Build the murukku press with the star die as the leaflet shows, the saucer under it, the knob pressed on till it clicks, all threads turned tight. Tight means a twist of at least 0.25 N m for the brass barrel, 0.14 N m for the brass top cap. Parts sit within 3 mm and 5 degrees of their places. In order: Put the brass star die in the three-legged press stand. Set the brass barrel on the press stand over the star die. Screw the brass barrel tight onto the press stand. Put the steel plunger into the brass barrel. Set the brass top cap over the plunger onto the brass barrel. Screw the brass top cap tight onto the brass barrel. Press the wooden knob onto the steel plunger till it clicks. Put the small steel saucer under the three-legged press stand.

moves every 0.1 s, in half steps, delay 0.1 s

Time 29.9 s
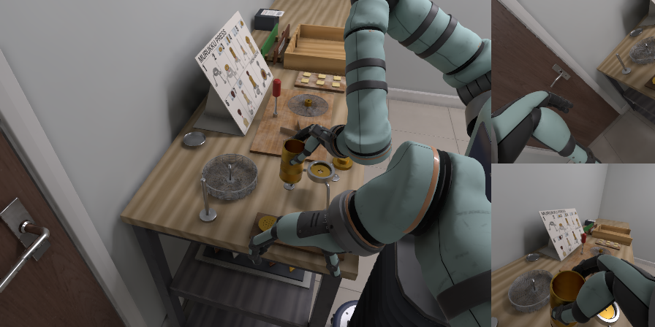C543 R527622391436577510515500599047t513508604i520567606m505568605e564547420 L516594304500600500596500471080t513510603i518411604m503410605e558561226

B474465501
B471461501
B472463502
B478471501
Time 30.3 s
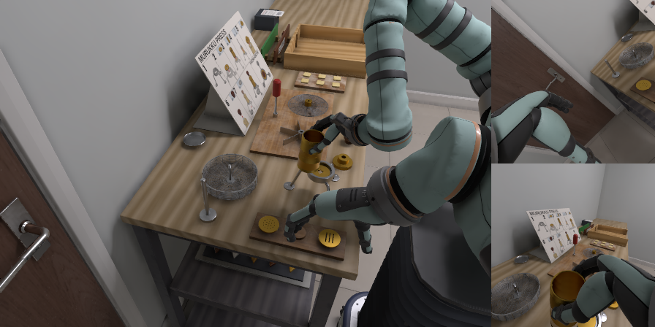C543 R542621402436576510515500599047t513508605i520567606m505568605e578547430 L531593315500600500596500471080t513510603i518411604m503410605e572560236

B488484500
Rt501520498m501489498
hold
hold
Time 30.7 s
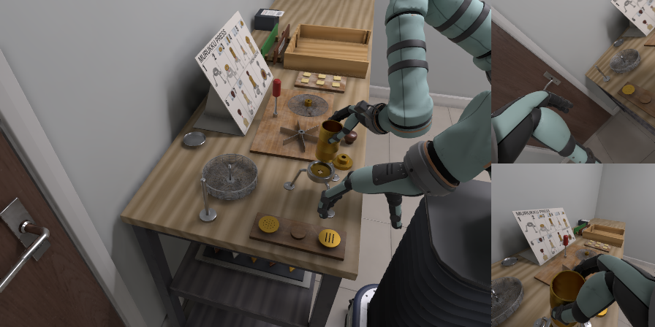C543 R550621408436576509515500599047t513508605i520567606m505568605e585547435 L540593322500600500596500471080t513510603i518411604m503410605e581561242

hold
hold
hold
hold
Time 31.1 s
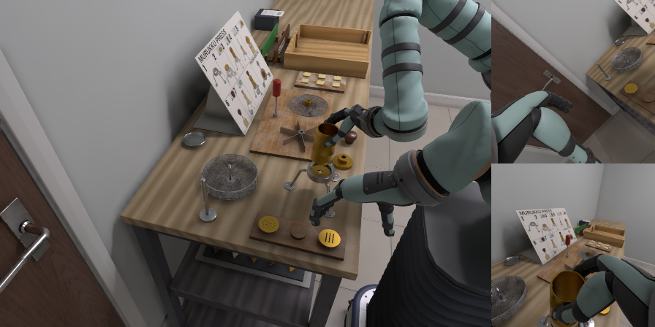C543 R549622407436577510515500599047t512508605i520567606m506568606e585547436 L538594320500600500596500471080t513510603i518411604m503410605e581561242

hold
hold
hold
R505512504
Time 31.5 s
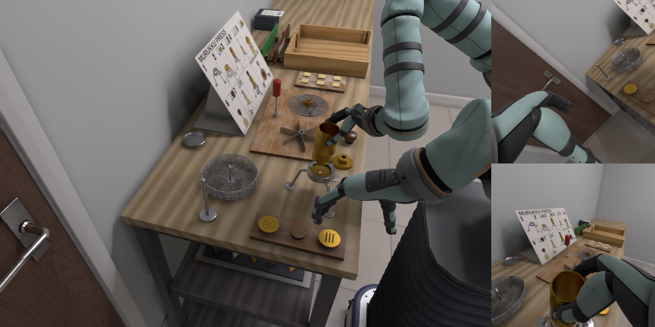C543 R549622407436577510515500599047t512508605i520567606m506568606e585547435 L538594320500600500596500472080t513510603i518411604m503410605e581561242

R507528504
R505530504
R504526501
R504514501
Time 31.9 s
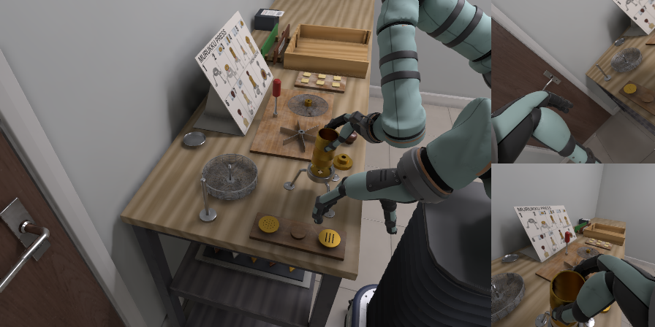C543 R549627407436576510515500599047t512508605i520567606m506568606e583551435 L539594320500600500596500471080t513510603i518411604m503410605e581561242

hold
hold
hold
R504496501
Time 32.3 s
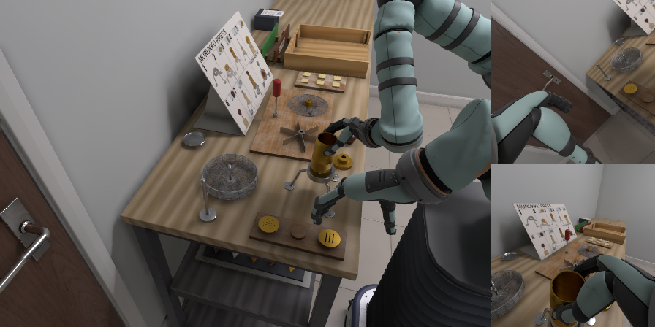C543 R549629407436576510515500599047t512508605i520567606m506568606e582552434 L538594320500600500596500471080t513510603i518411604m503410605e581561242

Rt503520497
R503496503
hold
hold
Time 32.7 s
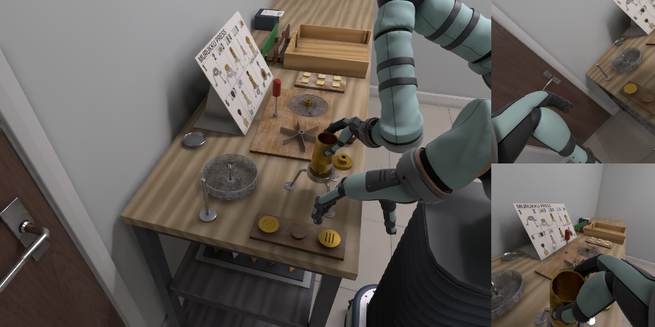C543 R549630408436577510515500599047t513508605i520567606m506568606e582552434 L538594320500600500596500471080t513510603i518411604m503410605e581561242

hold
R504496501501500498500
R502498501499500496500
R500500500498500493500
R501500502498500493500
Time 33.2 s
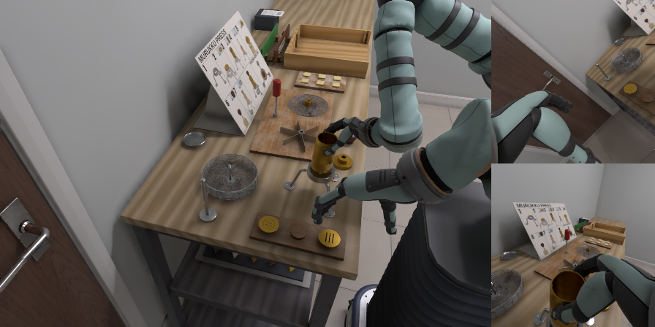C543 R549630408438578510515500599047t513508605i520567606m506568606e582552435 L539594320500600500596500471080t513510603i518411604m503410605e581561242

R501500502
R502502501
R504504501500500500500
R504506501
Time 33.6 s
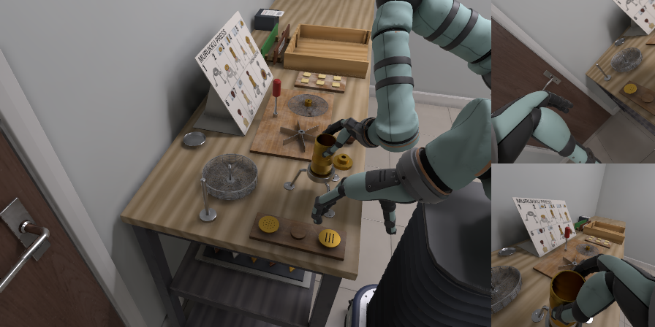C543 R549631408440580509515500599047t513508605i520567606m506568606e582553435 L538594320500600500596500471080t513510603i518411604m503410605e581561242

R504506501
R504504501
R504504501
R504508501
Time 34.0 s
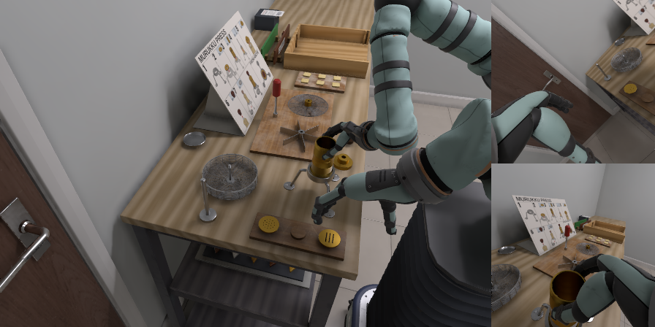C543 R549633408440580509515500599047t513508605i520567606m506568606e581555435 L539594320500600500596500471080t513510603i518411604m503410605e581561242

R501496502
R501494502
hold
hold
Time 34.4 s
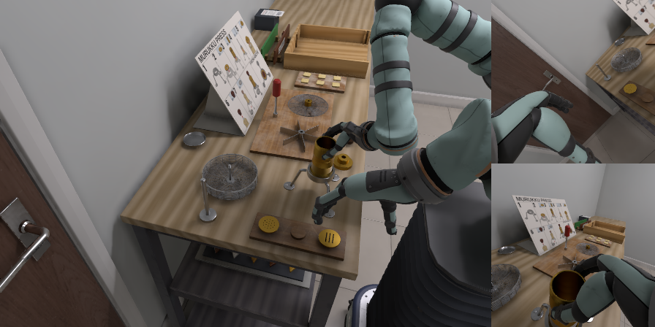C543 R549633408440580509515500599047t514508605i520567606m506568606e581555435 L539594320500600500596500471080t513510603i518411604m503410605e581561242

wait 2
Rt500514498i499494499m499493498
Rt500504500i500498500m500498500
Rt500499500i500501500m500501500
Rt500499500i500502500m500501500
Rt500499500i500502500m500502500
Rt500498500i500503500m500503500
Rt500495500i500507500m500507500
Rt500492500i500510500m500510500
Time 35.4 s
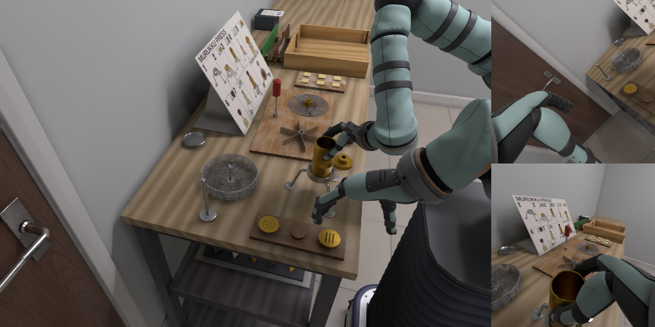C543 R549633408440580509515500599054t514504604i520571606m506571606e581555435 L539594320500600500596500471080t513510603i518411604m503410605e581561242

Rt499495500
Rm500504500
R502498501501500498500
R502496501498500491500
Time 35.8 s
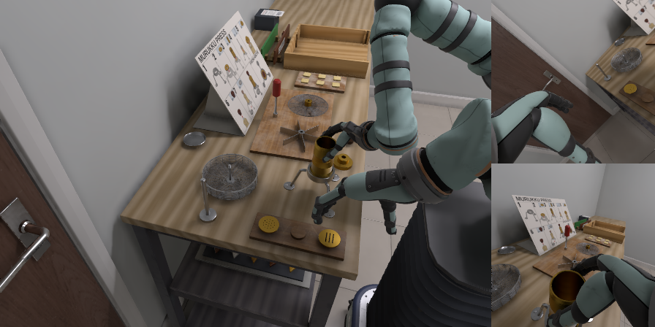C543 R549633408441580509515500599069t513498604i520580606m506580606e581555435 L539594320500600500596500471080t513510603i518411604m503410605e581561242

R500496500497500482500
R498496501495500475500
R498494501494500471500
R498494501495500467500
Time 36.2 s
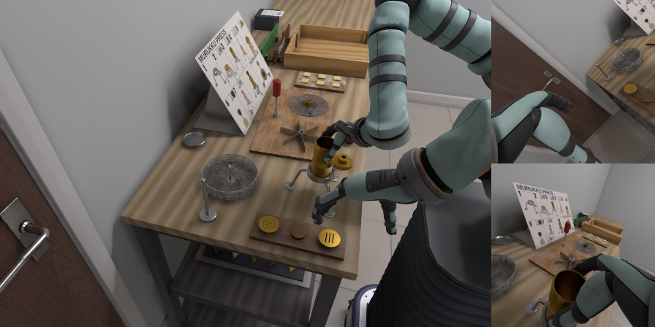C543 R549633407453588507515500599069t513498604i520580606m506580606e582554437 L539594320500600500596500471080t513510603i518411604m503410605e581561242

R498494501495500467500
R496494501495500467500
R496494501495498467500
R498496501495500469500
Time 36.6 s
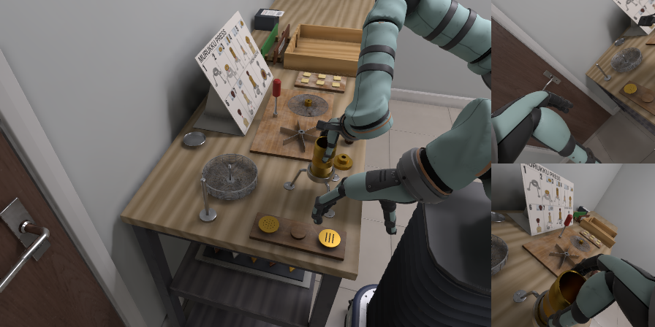C543 R548633407478597504515500599069t513498604i520580606m506580606e582554438 L539594320500600500596500471080t513510603i518411604m503410605e581561242

R498496501494500471500
R498496499495500475500
R500496500498496485500
R501498502500478494500
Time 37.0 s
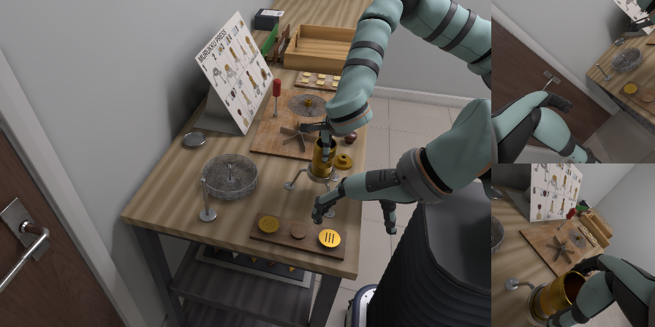C543 R548632407498600500515500599069t513498604i520580606m506580606e582555437 L538594320500600500596500471080t513510603i518411604m503410605e581561242

R503498503501456498500
R503496503500432500500
R504496501500414500500e521486535
R502498501500408500500
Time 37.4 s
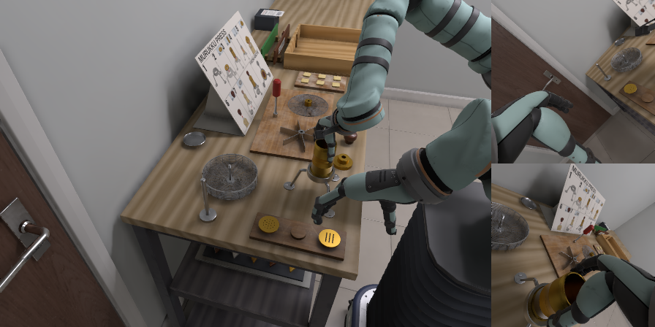C543 R548632407500600500474500597069t513498604i520580606m506580606e584552439 L539594320500600500596500471080t513510603i518411604m503410605e581561242

R502498501498406501500
R503496503498408501500
R503498503500408500500
R502498501500408500500
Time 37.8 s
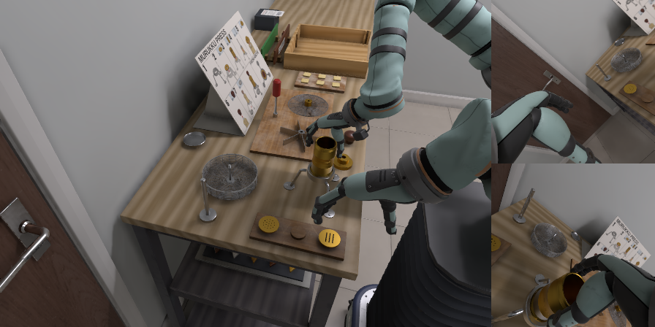C543 R548633407500600500416500555069t513498604i520580606m506580606e591549451 L539594320500600500596500471080t513510603i518411604m503410605e581561242

R502496501498408499500
R503498503498408499500
R503498503498412501500
R501496502498430501500
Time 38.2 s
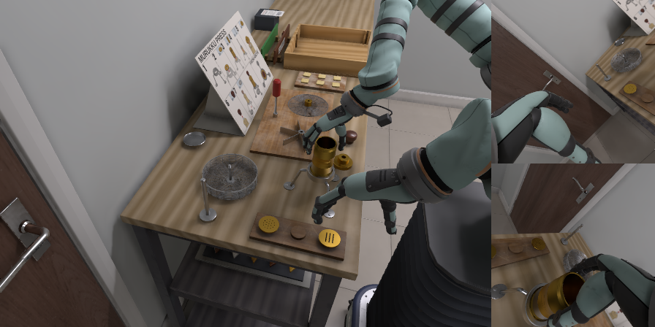C543 R548633407501600501401501486069t513498604i520580606m506580606e601552466 L539594320500600500596500471080t513510603i518411604m503410605e581561242

R499496502498452499500
R500498500498476499500
hold
R502496501500500500500
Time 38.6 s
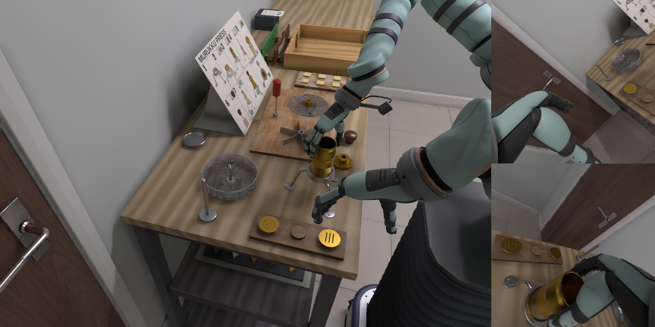C543 R548633407500600500410500457069t513498604i520580606m506580606e606553471 L539594320500600500596500471080t513510603i518411604m503410605e581561242

R502496501t500504500i500498500m499497500
Rt500505500i500496500m499496500
R502498501t500505500m500496500
Rt500505500i500496500m500496500
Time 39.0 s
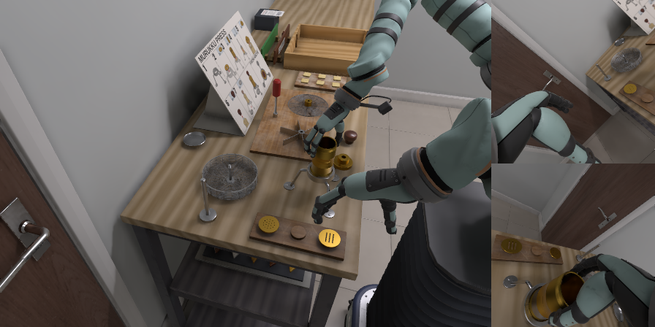C543 R548632407500600500410500457062t513502604i520577606m505577606e606553471 L539594320500600500596500471080t513510603i518411604m503410605e581561242

Rt500505500i500496500m500495500
Rt500505500i500496500m500495500
Rt499500500i500496500m500495500
Rt500499500i500496500m500495500
Ri500496500m500495500
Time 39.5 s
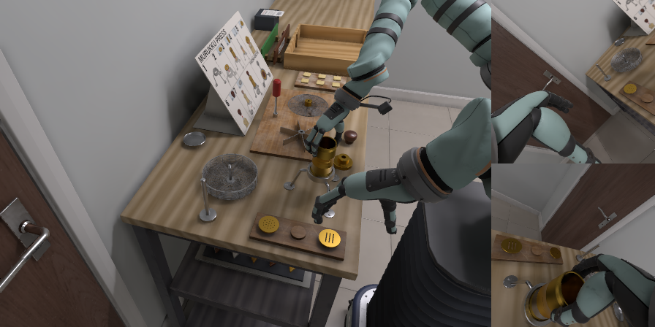C543 R548632407500600500410500457053t513505604i520572606m505571606e606553471 L539594320500600500596500471080t513510603i518411604m503410605e581561242

Ri500495500m500494500
Ri500495500m500499500
Ri500498500m500500499
Rt500509500i500498499m500496498
Rt501517499i499494499m500492498
Rt501521498i499491499m500489498
hold
Rt501520498i499489499m500488498
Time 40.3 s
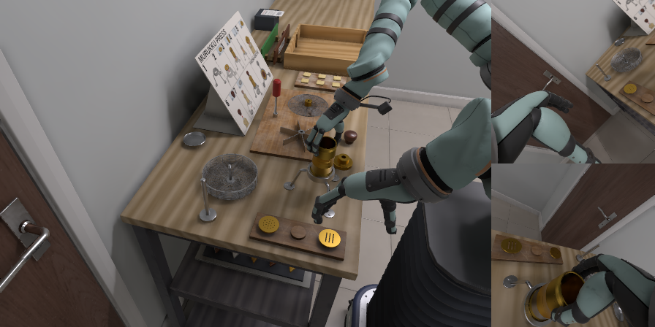C543 R548632407500600500410500457047t513506604i520567605m505566606e606553471 L539594320500600500596500471080t513510603i518411604m503410605e581561242

hold
Rm500489497
R504498501500506500500
R504498501500524500500
R504498499500548500500e480496482
R504498499500578500500
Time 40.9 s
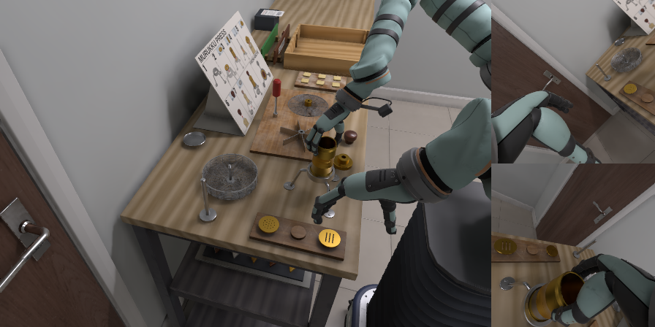C543 R548632407500600500405500469047t512506604i520566605m506566605e606553470 L539594320500600500596500471080t513510603i518411604m503410605e581561242

R504498499500600500500
R504498499500606500500
R504498499502608499500
R504498499502608499500
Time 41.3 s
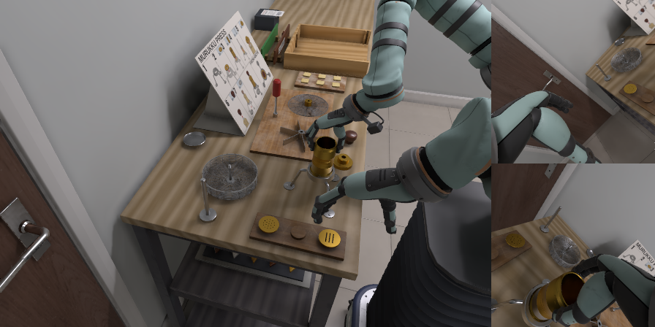C543 R548633408500600499409501541047t511507604i520566605m506566605e596551460 L539594321500600500596500471080t513510603i518411604m503410605e581561242

R504498499502608501500t504519498i499491499
R504498499500608500500
R504498499500610500500
R503498497500608500500
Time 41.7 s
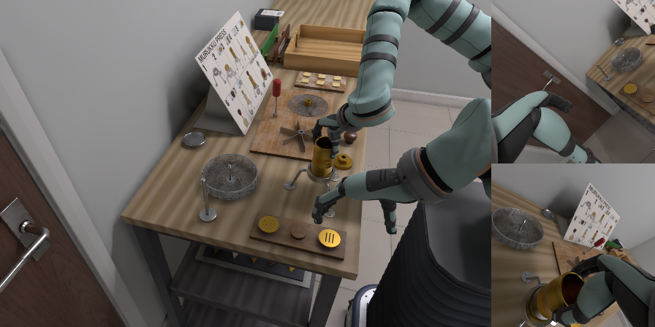C543 R548633408500600499469501595047t511507604i520566606m506566605e586551444 L539594320500600500596500471080t513510603i518411604m503410605e581561242

R503498497500608500500
R503498497500608500500
R501498496500608500500
R501498498500608500500t505518498
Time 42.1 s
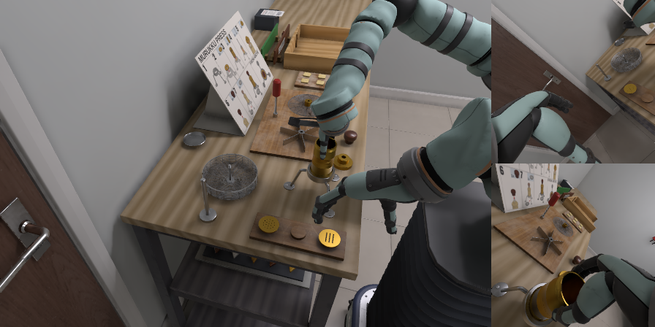C543 R549633408500600500549500587047t512507604i520567606m506567605e581558437 L539594320500600500596500471080t513510603i518411604m503410605e581561242

R501498498500608500500
R501498498498608499500
R500498500498608499500
R500500500500608500500e514570565
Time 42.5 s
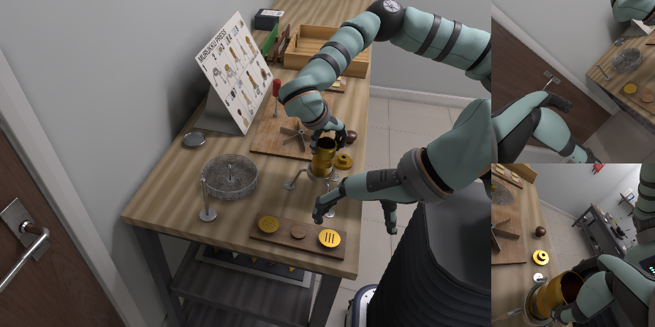C543 R549633407500600500597500524047t515508604i520568606m506567605e579568442 L539594320500600500596500471080t513510603i518411604m503410605e581561242

R499500502500608500500
R499498502498608499500t500518498i499489498
R501498502499608502500
R501498502499610502500
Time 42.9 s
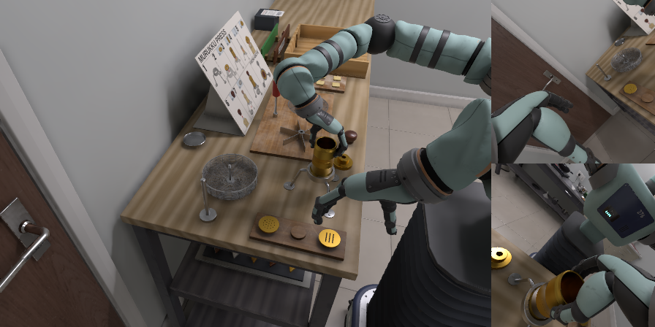C543 R549633406500600501584500445047t515507604i520567605m506566605e584582457 L539594320500600500596500471080t513510603i518411604m503410605e581561242

R501498502498610499500
R501498502498610499500
R501498502498604501500
R501498502498582501500
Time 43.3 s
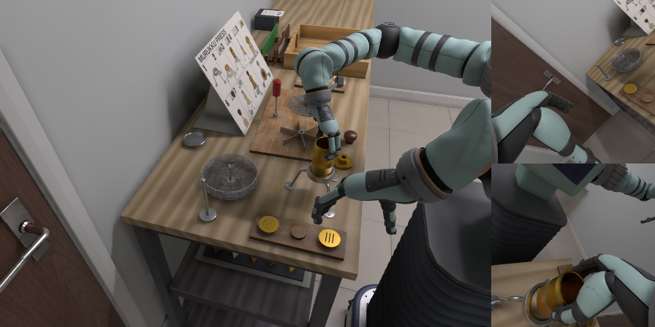C543 R548633407500600501517501401047t513507604i520567605m506566605e596592473 L539594320500600500596500471080t513510603i518411604m503410605e581561242

R501498502498558499500t501513499i499493499m499492498
R501498502498532499500t501504500i500498500m500498500
R504496501499506502500t500499500i500501500m500501500
R504498501500478500500t500499500i500501500m500501500
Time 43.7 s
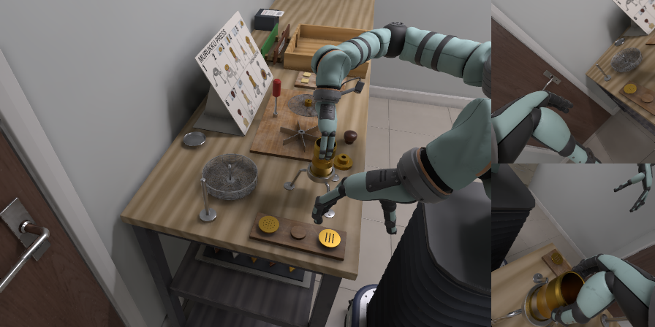C543 R548633407500600500481500402048t513506604i520568605m505567605e604595478 L539594320500600500596500471080t513510603i518411604m503410605e581561242

R504498501500450500500t500498500i500502500m500502500
R504498501500422500500t500498500i500502500m500502500
R504498501500402500500t500494500i500507500m501508500
R502496499500394500500t500496500i500508500m501510499
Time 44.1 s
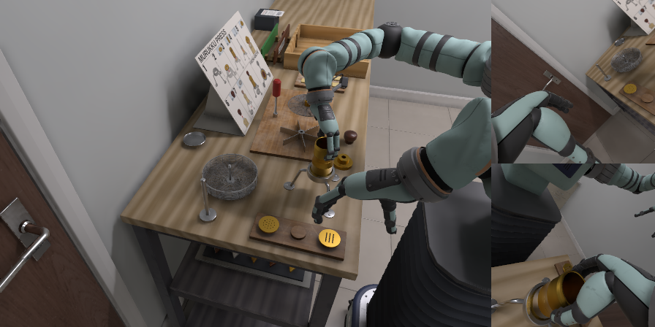C543 R549633407500600500526500403054t513504604i521571605m505570606e599593474 L539594321500600500596500471080t513510603i518411604m503410605e581561242

R502496499500392500500t500498500i500505500m500507499
R502496501499392502500m500502500
R504496501501392502500
R504496501502392501500
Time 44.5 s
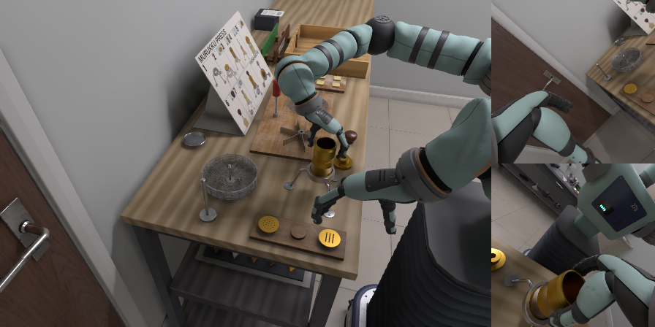C543 R549633407500600499589499454064t513501604i521577605m506578605e586584460 L538594320500600500596500471080t513510603i518411604m503410605e581561242

R504498501502392501500
R502498501501392502500
R501498502501392502500
R503496503502392501500
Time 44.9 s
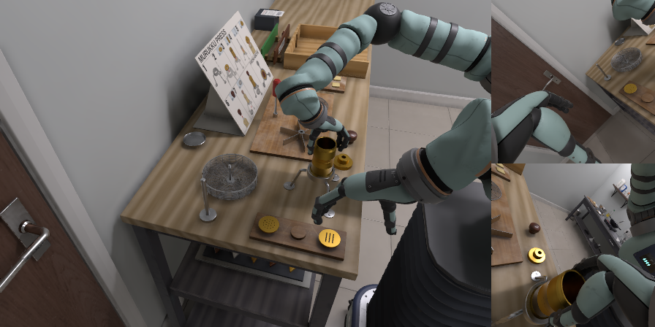C543 R549633407500600499594500533064t513501604i521577605m506578605e579570444 L538594320500600500596500471080t513510603i518411604m503410605e581561242

R503496503500392500500
R501498502500392500500
R501498502499392502500
R501496502499394502500
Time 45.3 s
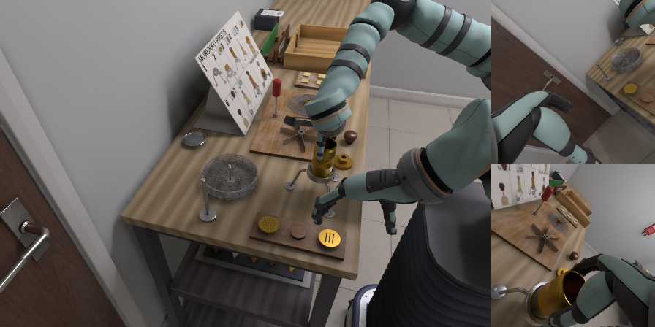C543 R548633407500600500539500592064t513501604i521577605m506578605e580559437 L539594320500600500596500471080t513510603i518411604m503410605e581561242

R501496502500394500500e522472525
R502496501500394500500
R502498501500394500500
R502498501498396499500
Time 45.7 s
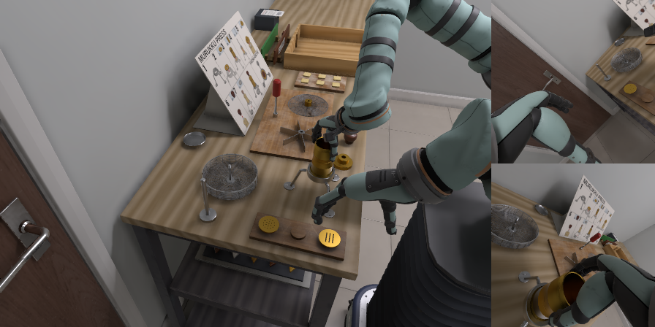C543 R548633407500600500458500591064t513501604i521577605m506578605e585552442 L539594320500600500596500471080t513510603i518411604m503410605e581561242

R502496501498396499500
R502496501498396501500
R502498501498396501500
R501498502498394499500
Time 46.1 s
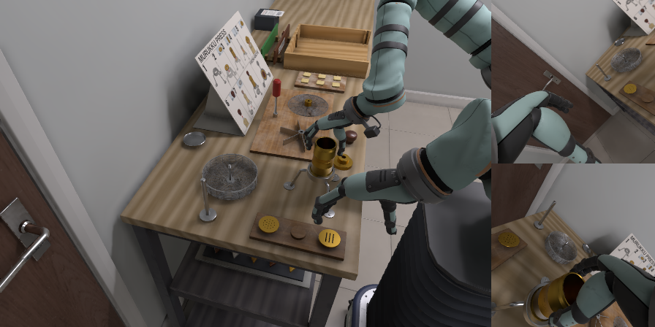C543 R548633407500600500405500531064t513501604i521577605m506578605e594550456 L539594320500600500596500471080t513510603i518411604m503410605e581561242

R501498502498400499500t500504500i499496500m500497500
R501498502498420501500t500505500i499495500m500495500
R501498502498444501500t500505500i500495500
R499496502498472499500t500505500i500495500m500495500
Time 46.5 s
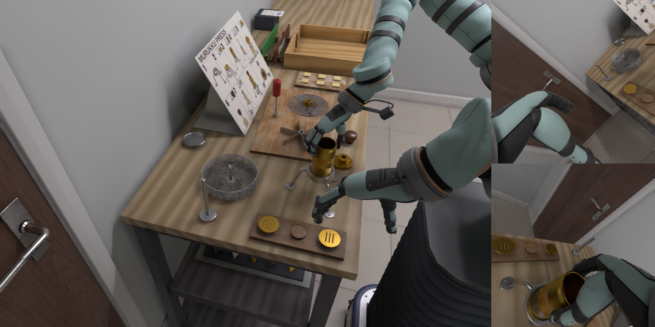C543 R548633407500600500407500464056t513505604i520573605m506574605e605553469 L539594321500600500596500471080t513510603i518411604m503410605e581561242

Rt500505500i500495500m500495500
Rt499500500i500495500m500495500
Rt500499500i500495500m500495500
Ri500501500m500498500
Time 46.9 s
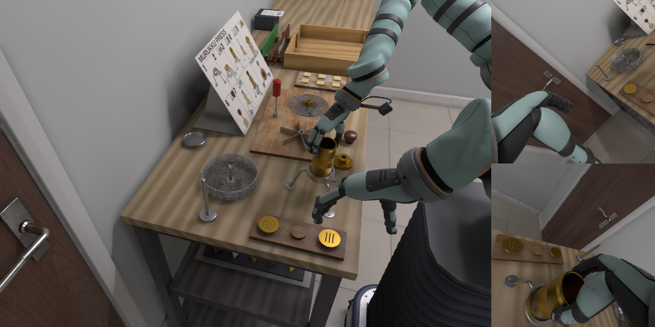C543 R548633407500600500410500457050t513506604i520568605m506569605e606553471 L539594320500600500596500471080t513510603i518411604m503410605e581561242

R502498501t500509500i500498500m500498499
R504498501500514500500t500516499i499495500m499495499
R504498501500536500500t501521498i499491499m499492498
R502498501500564500500t501519498
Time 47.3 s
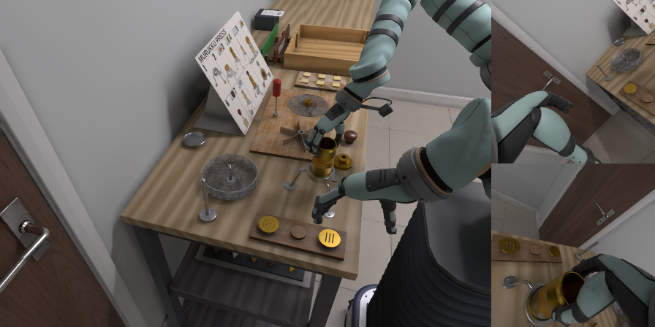C543 R548633407500600500407500464048t513508605i520568606m505568605e606553470 L539594320500600500596500471080t513510603i518411604m503410605e581561242

R500498500500590500500t501519498i499489499m500490498
R500498500502604501500e441482430
R502498501502608501500i499490499
R502498501502608501500
